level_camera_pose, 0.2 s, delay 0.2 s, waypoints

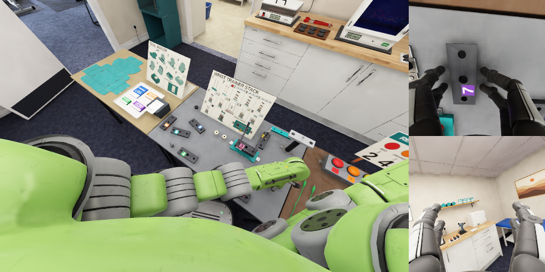R 800 155 172, 90 -37 23, 32 21 -92, 126, tips 18 -74 147, 18 74 147, -18 74 147, -18 -74 147. L 362 788 160, 0 100 1, -55 1 -84, 63, tips 18 13 146, 18 -66 146, -18 -66 146, -18 13 147. Base. Camera 806, 0 86 50, 100 0 0
R700539293590463523532521408126t500500500i500500500m500500500r500500500 L591697290500600501445501416063t500500500i500500500m500500500r500500500 B500500500

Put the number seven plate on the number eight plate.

R700539293590463523533521408126 L591698290501600501445501416056t500496500i500506500m500506500r500496500
